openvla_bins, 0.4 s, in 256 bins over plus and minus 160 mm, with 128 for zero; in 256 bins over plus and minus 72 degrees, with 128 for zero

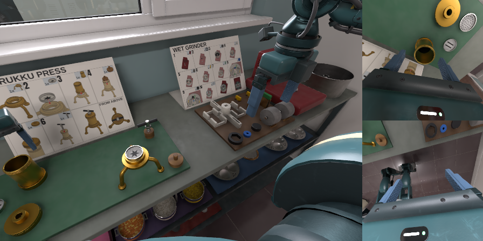R 212 -41 399, 0 75 66, 88 -32 36, 110. L -463 94 456, 1 76 65, -71 46 -53, 85. Base. Camera 514, 0 -75 -66

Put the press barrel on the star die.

128 128 128 128 128 128 255 119 140 139 128 128 128 196 128 128 128
